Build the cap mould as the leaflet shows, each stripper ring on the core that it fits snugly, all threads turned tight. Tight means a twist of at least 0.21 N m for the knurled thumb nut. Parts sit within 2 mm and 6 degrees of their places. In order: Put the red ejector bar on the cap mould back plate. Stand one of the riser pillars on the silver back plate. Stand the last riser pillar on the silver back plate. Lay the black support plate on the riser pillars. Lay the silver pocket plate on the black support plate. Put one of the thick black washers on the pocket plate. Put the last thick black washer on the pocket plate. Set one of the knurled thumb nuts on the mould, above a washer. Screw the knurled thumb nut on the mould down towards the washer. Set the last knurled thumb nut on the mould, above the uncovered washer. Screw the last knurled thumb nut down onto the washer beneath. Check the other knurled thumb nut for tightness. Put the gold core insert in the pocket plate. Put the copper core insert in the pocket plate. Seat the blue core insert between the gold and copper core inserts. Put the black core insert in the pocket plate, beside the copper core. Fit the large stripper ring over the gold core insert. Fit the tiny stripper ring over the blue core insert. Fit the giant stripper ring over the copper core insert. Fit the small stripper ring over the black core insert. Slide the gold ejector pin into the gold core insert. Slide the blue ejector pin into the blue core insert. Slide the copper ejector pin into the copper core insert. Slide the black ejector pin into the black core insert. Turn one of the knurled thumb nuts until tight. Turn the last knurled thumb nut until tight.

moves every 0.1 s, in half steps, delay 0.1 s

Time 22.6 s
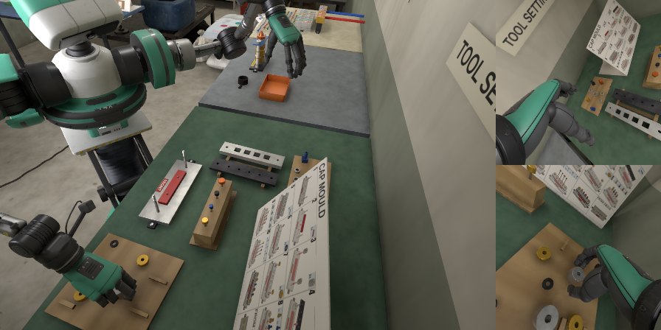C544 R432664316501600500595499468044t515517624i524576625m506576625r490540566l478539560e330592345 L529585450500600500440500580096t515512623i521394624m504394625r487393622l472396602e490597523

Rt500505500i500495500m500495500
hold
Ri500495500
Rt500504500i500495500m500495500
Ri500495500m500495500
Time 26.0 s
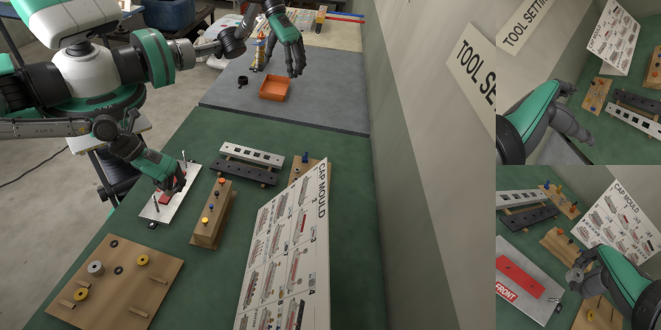C544 R454638380501600499600499495024t515526624i524565625m507566626r490543556l478542551e352574349 L529585450500600500440500580096t515512623i521394624m504394625r487393622l472396602e490597523

R500496609e546482517
R502494608502504499500e555472526
R500496609502514499500
R499496603500520500500
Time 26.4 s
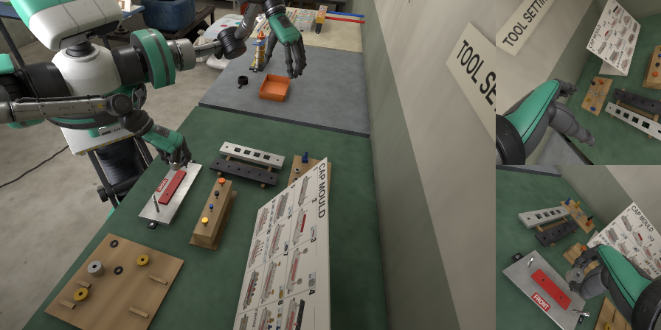C544 R453637404501600500600499497024t515526624i524565625m507566626r490543556l478542551e364569355 L529585450500600500440500580096t515512623i521394624m504394625r487393622l472396602e490597523

R501502593500522500500
R501510571500516500500
R501514542500510500500
R500512518
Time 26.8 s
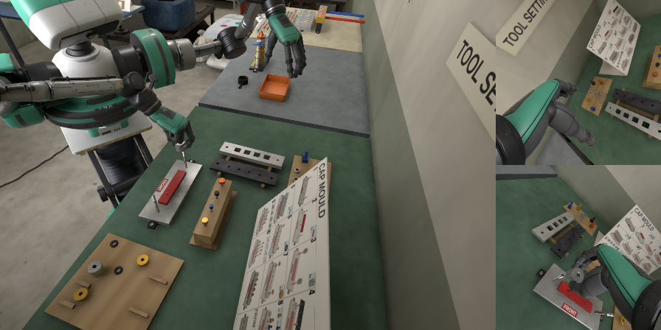C544 R453639422501600499599499484024t515526624i524565625m507566626r490543556l478542551e377566363 L529585450500600500440500580096t515512623i521394624m504394625r487393622l472396602e490597523

R500508504
hold
hold
hold
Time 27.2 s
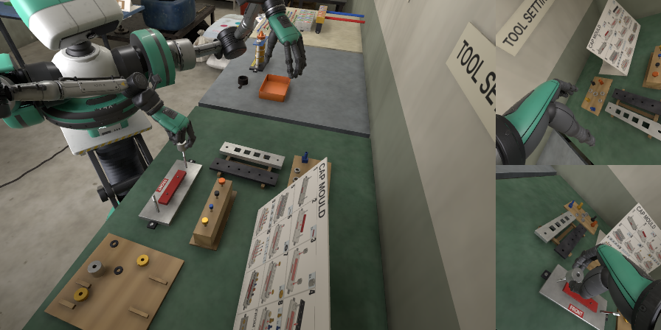C544 R454640424501600499599499483024t515526624i524565625m507566626r490543556l478542551e378567363 L529585450500600500440500580096t515512623i521394624m504394625r487393622l472396602e490597523

hold
R497500499
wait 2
R500498500
hold
R503500501
R504506500499500503500
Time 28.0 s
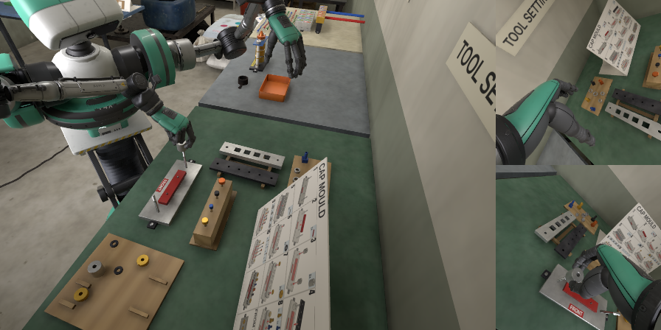C544 R453640423501600499599499483024t515526624i524565625m507566626r490543556l478542551e378567363 L529585450500600500440500580096t515512623i521394624m504394625r487393622l472396602e490597523

R503510501497500504500e512498512
R503510501e510496511
R503508501
R500508500
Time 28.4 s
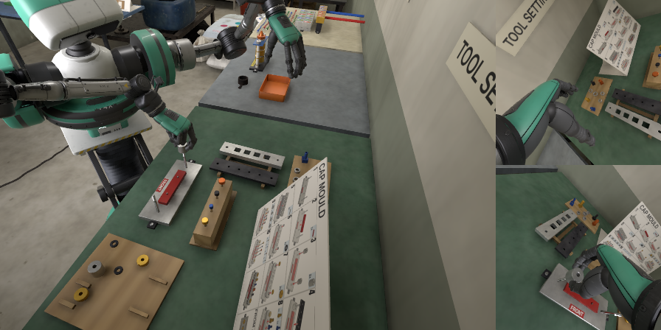C544 R454643424499600498599500483024t515526624i524565625m507566626r490543556l478542551e380567364 L529585450500600500440500580096t515512623i521394624m504394625r487393622l472396602e490597523

R498506501
hold
hold
hold
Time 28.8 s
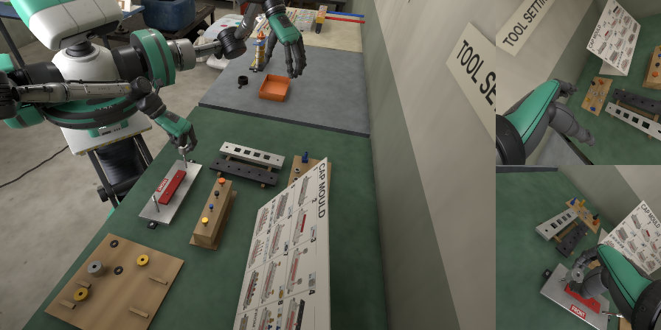C544 R454644424499600498599500483024t515526624i524565625m507566626r490543556l478542551e380567364 L529585450500600500440500580096t515512623i521394624m504394625r487393622l472396602e490597523

R500518500
R500536500
R500546500
R500546500
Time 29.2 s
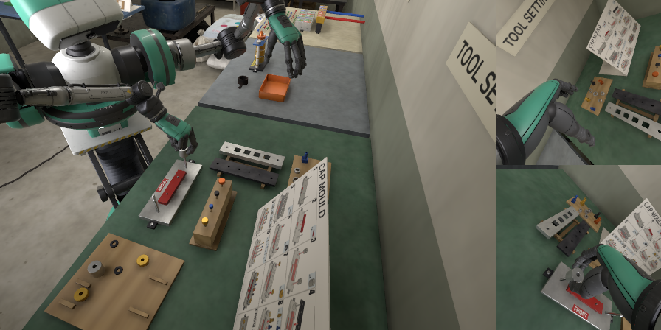C544 R454649424499600498599500483024t515526624i524565625m507566626r490543556l478542551e382571364 L529585450500600500440500580096t515512623i521394624m504394625r487393622l472396602e490597523

R498548501e519520506
R498546501
R498538501
R498530501
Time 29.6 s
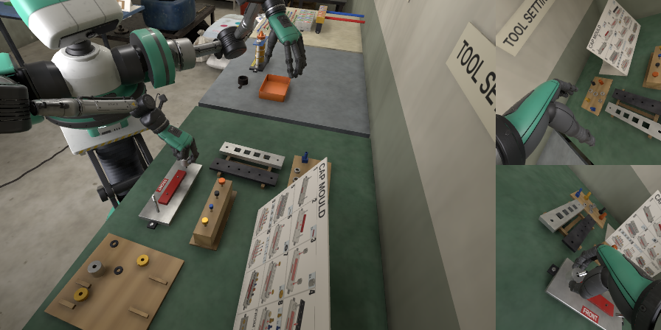C544 R454660424499600498599500483024t515526624i524565625m507566626r490543556l478542551e386576365 L529585450500600500440500580096t515512623i521394624m504394625r487393622l472396602e490597523

hold
R498502501
R498500501498500501500
hold
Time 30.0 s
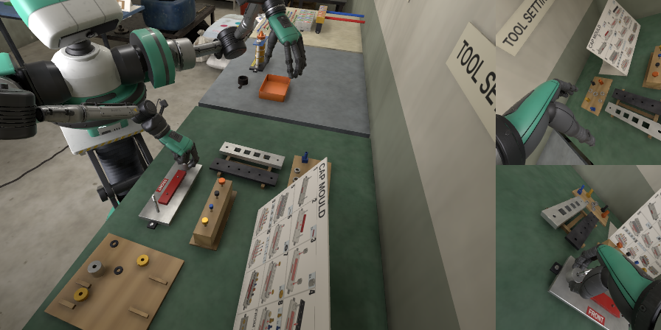C544 R454662424500600498599500483024t515526624i524565625m507566626r490543556l478542551e386577365 L529585450500600500440500580096t515512623i521394624m504394625r487393622l472396602e490597523

hold
R500502500t502512497i499494499m499494498
Rt501504499i500498499m500498499
Rt500499500i500501500m500501500
Rt500499500i500501500m501502500
Rt500498500i500502500m500502500
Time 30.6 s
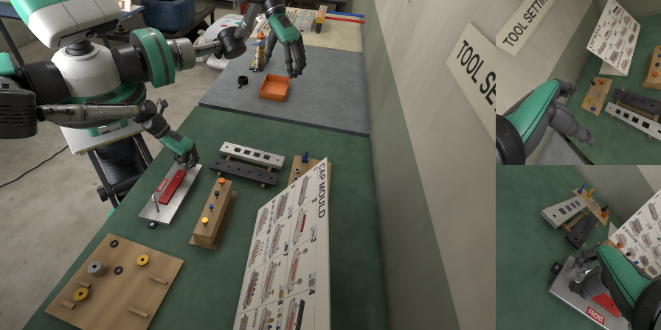C544 R454663424499600497599500483027t515524624i524566625m506567626r490543556l478542551e387577365 L529585450500600500440500580096t515512623i521394624m504394625r487393622l472396602e490597523

Rt500498500i500503500m500502500
Rt500495500i500507500m500506500r500499501l500499501
Rt500496500r500499502
Rt500498500i499504500m500504500r500498506l501498505
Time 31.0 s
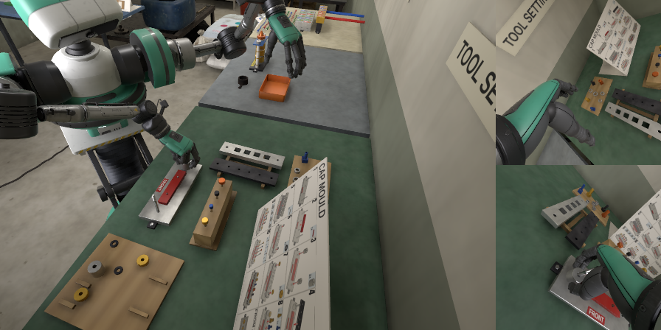C544 R454663424499600497599501483038t515520624i524573625m507573626r490542557l478541552e387577365 L529585450500600500440500580096t515512623i521394624m504394625r487393622l472396602e490597523

Rr500499504l501499504
R499496498r500497504l501498504
R499476498r500499505l501498503
R498454496l501499503
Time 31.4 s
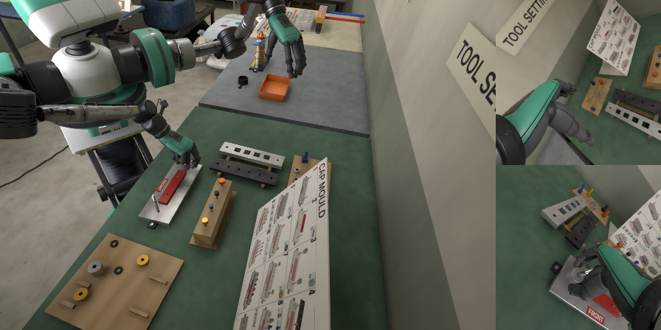C544 R454661423499600497599500483038t515520624i523573625m507574626r490539563l479538557e386576365 L529585450500600500440500580096t515512623i521394624m504394625r487393622l472396602e490597523

R495432480e463462489
R490422461500498500500t500498500i500503500m500502500e440454478
R484436435502494499500t500497500m500503500r500500501l500501501e420468464
R479460412502492499500
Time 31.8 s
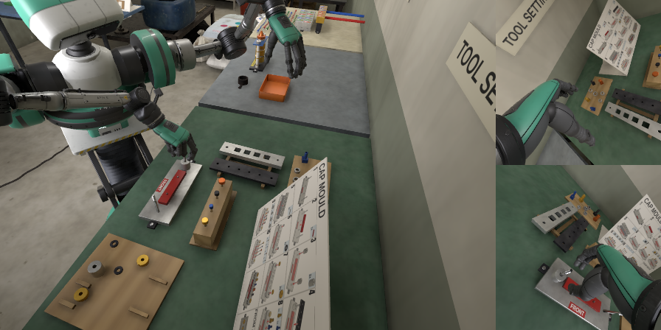C544 R452646415500600498599500485041t515519624i524575625m507575626r490540566l479539559e374568360 L529585450500600500440500580096t515512623i521394624m504394625r487393622l472396602e490597523

R476482401501494502500
R473496400501494502500
R470502399500494500500e412512470
R469504400500494500500
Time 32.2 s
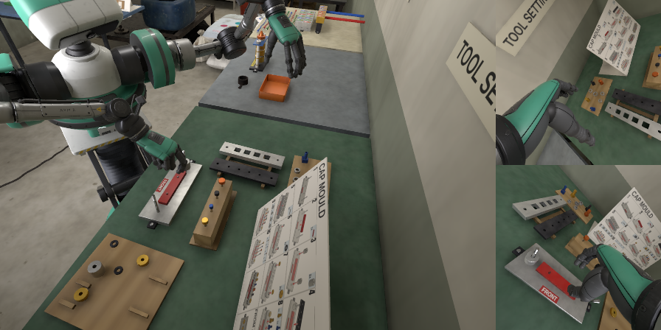C544 R447644393500600498599500490044t515517624i524576625m507577626r490540566l479539559e354570351 L529585450500600500440500580096t515512623i521394624m504394625r487393622l472396602e490597523

R467506400500496500500
R463508402500498500500
R461510403e425518492
R460510404500498500500
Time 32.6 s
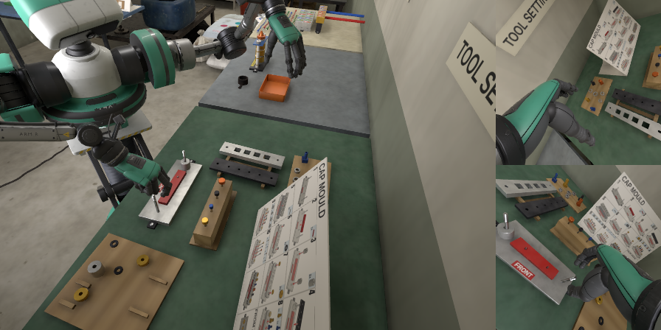C544 R439646371500600499600500492044t515517624i524576625m507577626r490540566l479539559e337575348 L529585450500600500440500580096t515512623i521394624m504394625r487393622l472396602e490597523

R458508405500500500500
R452510407
R449510409500502500500
R445508411500504500500e443520510
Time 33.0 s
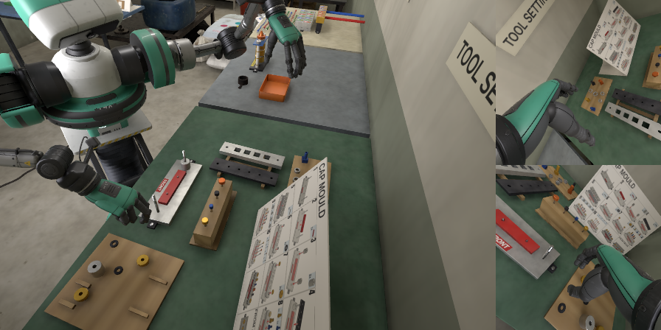C544 R430648351501600499600499491044t515517624i524576625m507577626r490540566l479539559e322581348 L529585450500600500440500580096t515512623i521394624m504394625r487393622l472396602e490597523

R440508414500506500500
R438510419500506500500
R444522432500506500500
R457532448500506500500
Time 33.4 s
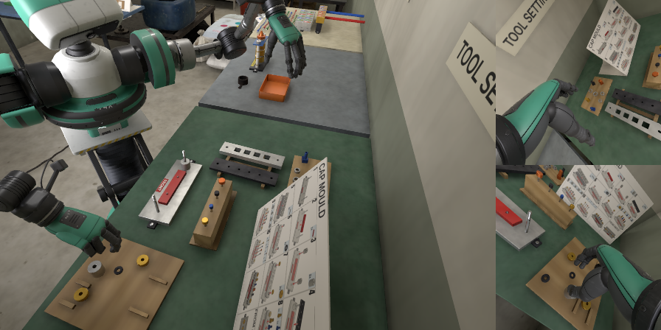C544 R416652332501600500599499486044t515517624i524576625m507577626r490540566l479539559e311587351 L529585450500600500440500580096t515512623i521394624m504394625r487393622l472396602e490597523

R476530469
R491522487
R498514496
R497508499
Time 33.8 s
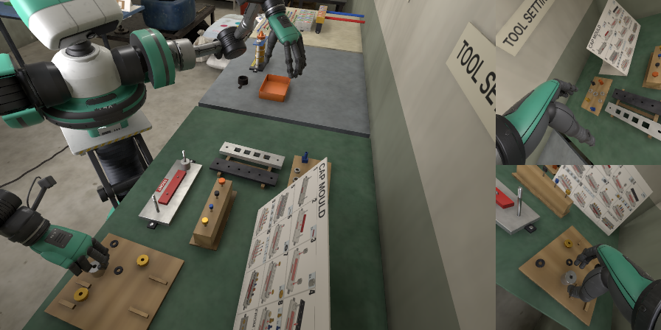C544 R414656329501600500599499485044t515517624i524576625m507577626r490540566l479539559e310589351 L529585450500600500440500580096t515512623i521394624m504394625r487393622l472396602e490597523

hold
hold
R501500502
hold
hold
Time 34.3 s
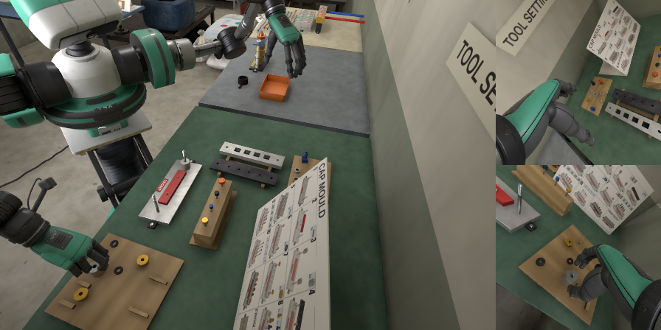C544 R414657329501600499599499485044t515517624i524576625m507577626r490540566l479539559e309589351 L529585450500600500440500580096t515512623i521394624m504394625r487393622l472396602e490597523

hold
R500514500e505496497
R500528500
R502532499
